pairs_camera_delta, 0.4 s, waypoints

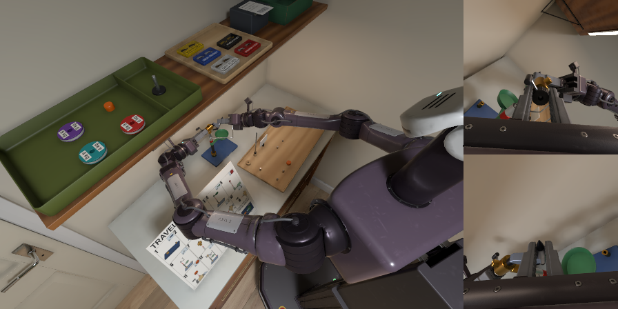R -53 -160 1066, -87 -2 49, 49 -3 87, 12. L -130 -101 1005, 65 -63 41, 52 -1 -85, 24. Base. Camera 988, -5 -58 -81

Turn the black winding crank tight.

R: position x=+0 y=-1 z=+0 rotation rx=-0.2 ry=+0.0 rz=+0.3 grip=-12 | L: position x=+1 y=+1 z=+1 rotation rx=-0.3 ry=+0.4 rz=-0.1 grip=+15 | base forward=+0 left=+0 turn_left=-0.1
